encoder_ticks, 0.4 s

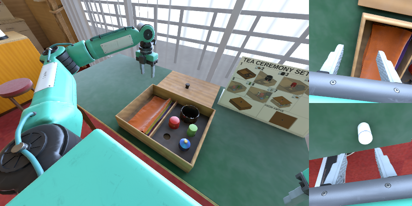R joints 82 69 -79 134 -74 102 -111, 348 -291 115, -29 -1 -96, -1 -100 2, 51. L joints 96 63 -84 99 95 -101 36, 576 396 190, 0 0 -100, -1 -100 0, 60. Torso joints 543. Base. Camera 121 45 536, 58 39 -72, 55 -83 0
2984,2828,1151,3576,1203,3210,779,51,3142,2762,1095,3173,3123,900,2462,60,543,0,0,2048

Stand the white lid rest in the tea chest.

2974,2854,1149,3580,1194,3212,756,51,3142,2762,1095,3173,3123,900,2462,60,543,0,0,2048
